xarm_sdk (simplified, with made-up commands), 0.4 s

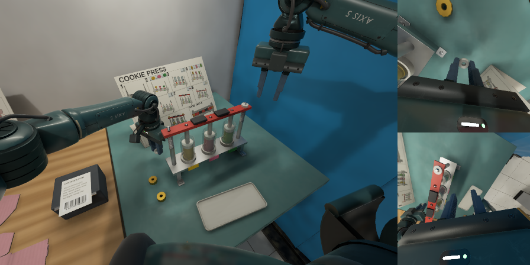R 431 -340 297, 0 0 -100, -71 -70 0, 33. L 564 -14 51, 1 0 -100, 78 62 1, 22. Base. Head -19 41. Camera 109 -27 512, 71 -24 -66, -33 -95 0
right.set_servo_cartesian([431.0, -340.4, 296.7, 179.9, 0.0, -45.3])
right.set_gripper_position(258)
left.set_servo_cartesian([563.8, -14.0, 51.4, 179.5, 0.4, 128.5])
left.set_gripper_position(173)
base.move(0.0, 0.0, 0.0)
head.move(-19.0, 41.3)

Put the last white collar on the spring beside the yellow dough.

right.set_servo_cartesian([430.5, -340.3, 296.4, 179.9, 0.0, -45.3])
left.set_servo_cartesian([555.5, -18.9, 151.0, 179.7, 0.0, 129.0])
left.set_gripper_position(120)
base.move(0.0, -0.2, 0.0)
head.move(-19.2, 41.3)
